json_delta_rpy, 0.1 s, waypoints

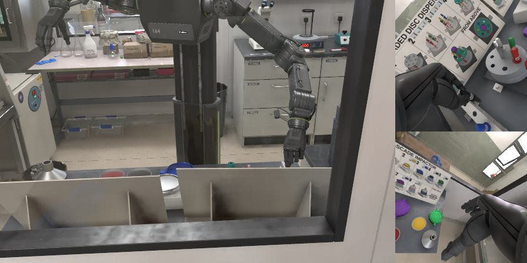R 530 -202 465, 0 0 -100, 100 0 0, 81, tips 13 -10 103, 18 89 104, 3 90 105, -11 90 102, -24 88 86. L 410 540 102, 0 1 -100, -100 0 0, 1, tips 13 -30 104, 14 -49 105, 5 -37 56, -8 -33 51, -17 -33 46. Base. Camera 1489 696 718, -83 -36 -42, -39 92 -3

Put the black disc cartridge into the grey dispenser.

{"right": {"position": {"x": 0.1, "y": -0.2, "z": -0.1}, "rotation": {"roll": 0.1, "pitch": -0.1, "yaw": 0.0}}, "left": {"position": {"x": 20.5, "y": -91.6, "z": 19.5}, "rotation": {"roll": -0.4, "pitch": -0.1, "yaw": -0.1}, "grip": 0.00, "thumb": {"thumb_x": 1.1, "thumb_y": -11.7, "thumb_z": -3.5}, "index": {"index_x": 1.3, "index_y": 10.5, "index_z": -4.1}, "middle": {"middle_x": 0.0, "middle_y": 0.0, "middle_z": -2.0}, "ring": {"ring_x": -0.1, "ring_y": 0.0, "ring_z": -1.6}, "little": {"little_x": -0.3, "little_y": 0.0, "little_z": -1.4}}, "base": {"forward": 0.5, "left": -0.8, "turn_left": 0.0}}
